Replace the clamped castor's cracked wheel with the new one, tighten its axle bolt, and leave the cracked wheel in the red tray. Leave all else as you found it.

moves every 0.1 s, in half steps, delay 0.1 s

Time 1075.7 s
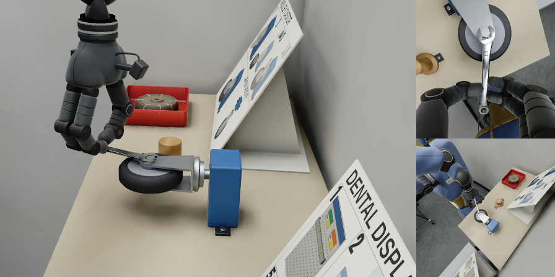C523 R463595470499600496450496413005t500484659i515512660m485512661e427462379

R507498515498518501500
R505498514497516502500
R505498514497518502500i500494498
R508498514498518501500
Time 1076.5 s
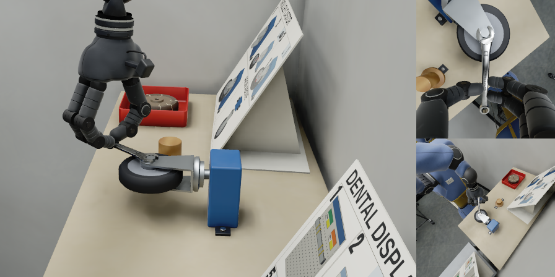C523 R466595475495600493431491428005t500485659i515512661m485513661e433463386

R511496514498518501500
R513498513498518501500
R513496513498518501500t500508495i500493497m500491496
R514496515501518502500
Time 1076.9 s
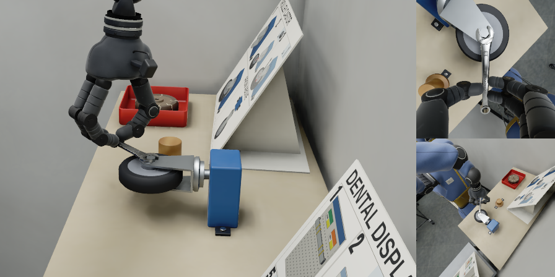C523 R469595477492599492421489439005t500485659i515513661m485514662e435463389

R515498513501518502500
R515498513498518501500
R515496513498518501500
hold
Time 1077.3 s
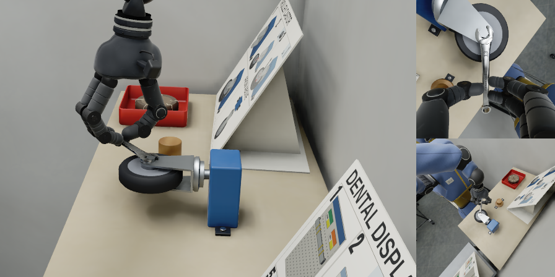C523 R471595479489599493415487450005t500486659i515513661m485515662e438465390

Ri500492496m500489494
R504496505500502497500
hold
hold
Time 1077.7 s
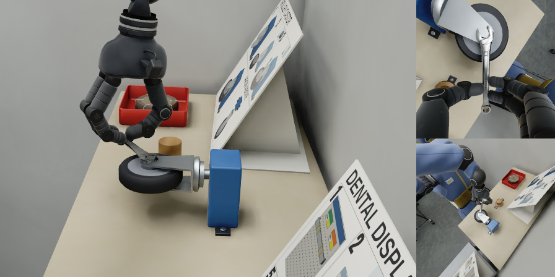C523 R472595480489599493412487454005t500486659i515513661m485515662e439466391

R504498505500502500500
R505498506500504500500
hold
hold
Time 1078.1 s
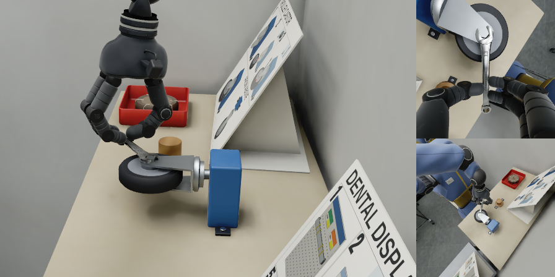C523 R472595480488599493412486455005t500486659i515513661m485515662e439466391

R504496505
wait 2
R498498501500494497500e493494500
R492498496500486497500e487490500
R488496494500482500500
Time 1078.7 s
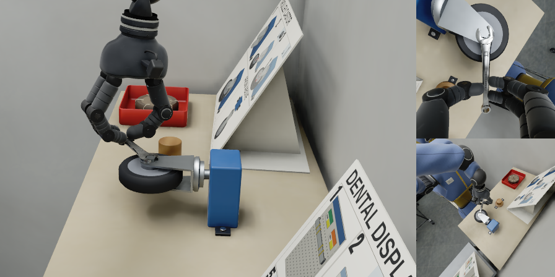C523 R472595480489599493412487454005t500486659i515513661m485514662e439465391

R487496493500482500500
R489498496
R494498499500496500500
hold
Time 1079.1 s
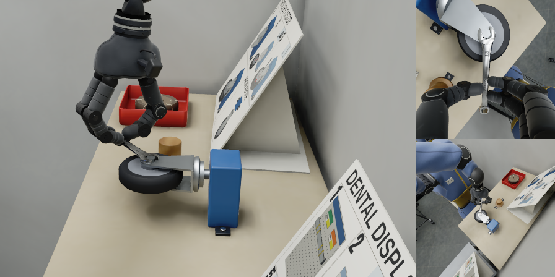C523 R470595479490599492418487444005t500485659i515513661m485513662e436463391

hold
hold
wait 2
R494498505
R490498507
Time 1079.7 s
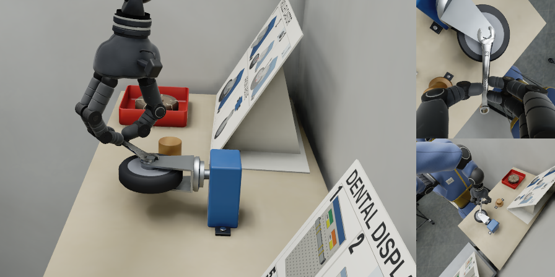C523 R470595478490599492418487444005t500485659i515513661m485513662e437463391

R486496511
R481490515500502500500
R480474513500510500500
R482460506500524500500
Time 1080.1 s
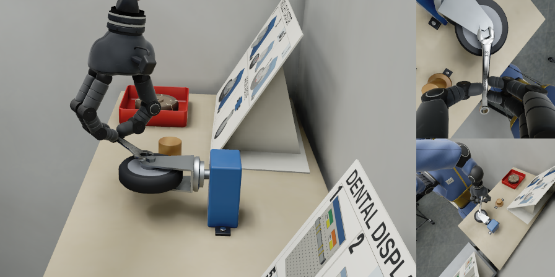C523 R467593481490599492418487445005t500485659i515512661m485513661e436463392

R487452487502542499500e474498457
R493454465502558499500e472506434
R507468447500570500500e481520419
R525484441500576500500e491532419
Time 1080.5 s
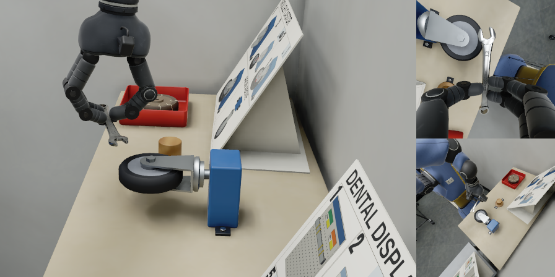C523 R465584476489599497404488476005t500485659i515512661m485513661e431462383

R551496451500576500500e504534439
R574498468499574498500e516532465
R591498481497576500500e527532482
R595498485499576498500e530530492
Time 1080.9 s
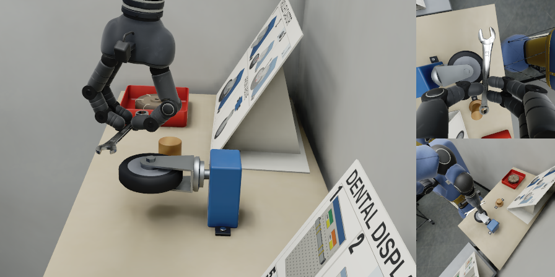C523 R478584466489599504406488532005t500485659i515512661m485513661e431469369

R597496486498576497500
R596496484498576497500
R596498487498576497500
R597498486498576497500e533524510
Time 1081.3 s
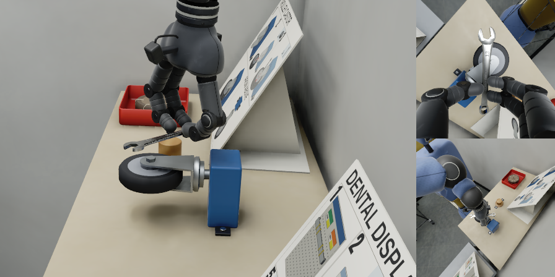C523 R500583462492599508439489579005t500485659i515512661m485513661e438476368

R597498488498576497500e532520518
R597496488496576495500
R597496488496576498500
R596498487496574498500
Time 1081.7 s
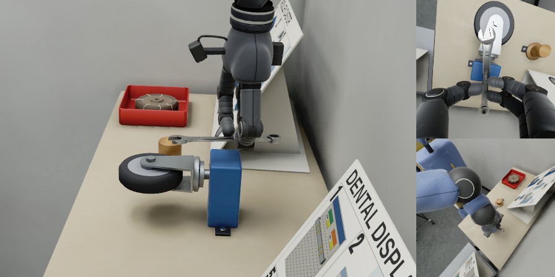C523 R521584459498600509491491599005t500485659i515512661m485513661e445481371

R591504488498576497500e539526528
R580512492498576497500
R559534495498576497500
R536558498496574498500
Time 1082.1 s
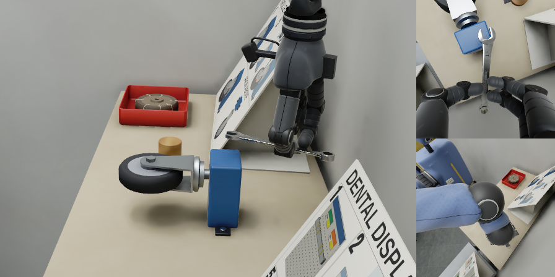C523 R540586456502600508547492588005t500485659i515512661m485513661e453486377

R516580501497574500500e539556495
R502590506499574498500e537558492
R496590505499566498500t500507496e534560489
R495580504499554498500e531558491
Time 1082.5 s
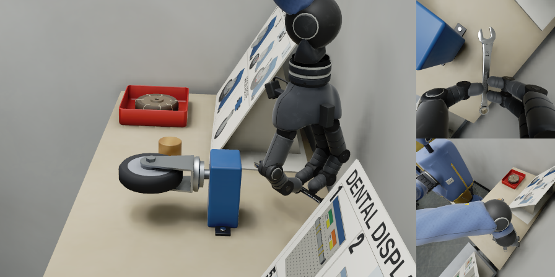C523 R544605456505600503587494550005t500485659i515512661m485513661e462498376

R497560502500536500500e524544495
R497544502500520500500
R497522502
R497510502
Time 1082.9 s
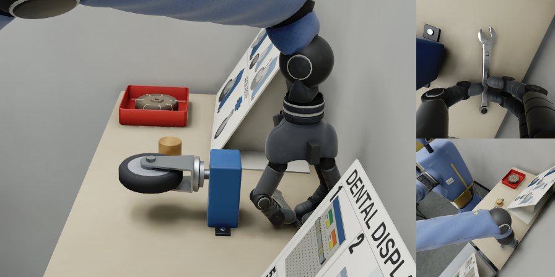C523 R543617456505600501596494528005t500485659i515512661m485512661e466507375

hold
R498502501500500500500
hold
hold
Rt500504498i500497498m500496498
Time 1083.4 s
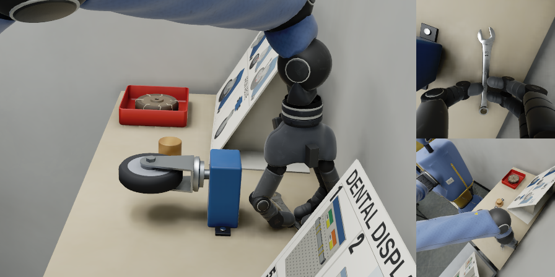C523 R543618456506600501596494528005t500484659i515512661m485512661e467507375

Rt500501500i500499500m500499500
Rt500498500i500502500m500502500
Rt500497500i500503500m500503500
Rt500495500i500505500m500505500
Rt500492500i500509500m500509500
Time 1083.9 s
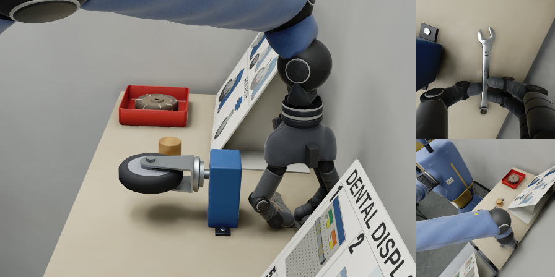C523 R543618456506600501596494528008t500483659i515513661m485513661e467508375

Rt500490500
Rt500491500
Rt500494501
hold
